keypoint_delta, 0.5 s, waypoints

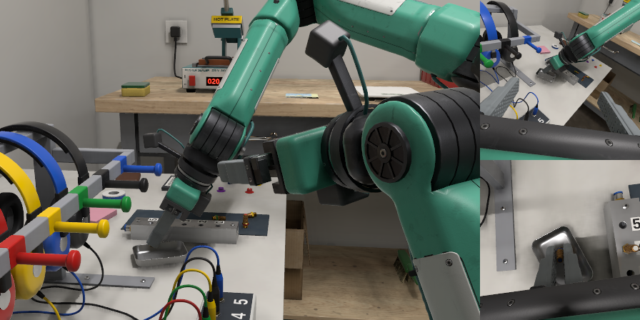R -142 351 833, -51 86 3, 3 -2 100, 11. L 41 131 527, -43 26 86, 87 -14 48, 110. Camera 391, 0 25 97, 100 -1 0

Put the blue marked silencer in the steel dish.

R500506500500500510499500488 L500500500500500500500500500
